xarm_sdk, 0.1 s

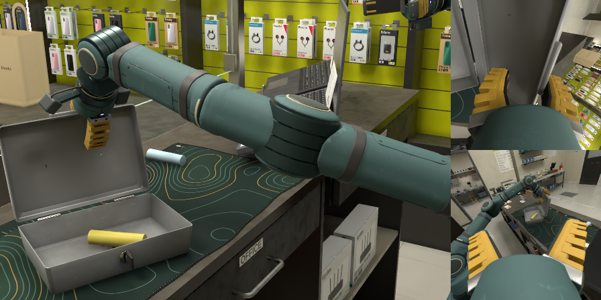R 398 -127 372, 49 87 -11, 87 -50 -5, 87. L 802 291 194, 58 -29 -76, 68 -34 65, 51. Camera 47 1029 504, 50 -80 -33, -85 -52 -2
right.set_servo_cartesian([397.8, -127.3, 372.1, -155.5, -82.8, 35.9])
right.set_gripper_position(848)
left.set_servo_cartesian([802.2, 290.9, 194.3, 139.7, 0.0, 63.6])
left.set_gripper_position(499)

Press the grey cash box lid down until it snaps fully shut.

right.set_servo_cartesian([397.6, -127.0, 372.2, -155.7, -82.8, 36.1])
left.set_servo_cartesian([778.2, 302.8, 196.4, 140.0, 0.0, 63.6])
left.set_gripper_position(479)
